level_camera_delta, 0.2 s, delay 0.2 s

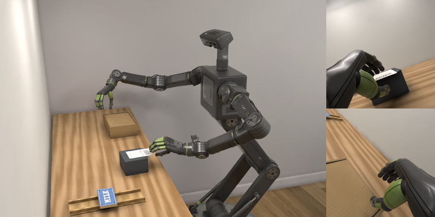R -351 709 2118, 5 93 -36, -64 -24 -73, 50, tips 15 14 124, 21 79 125, 3 79 126, -12 79 122, -27 81 109. L -51 760 1611, -85 50 15, 52 83 19, 36, tips 15 -21 125, 21 -72 126, 4 -72 125, -12 -72 122, -27 -74 109. Base. Camera 840, -1 32 95, 100 2 0

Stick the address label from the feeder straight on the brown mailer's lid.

R500500501500500500501t500500500i500500500m500500500r500500500l500500500 L477502492499500504486t500493500i500510500m500508500r500510500l500508500 B500500500
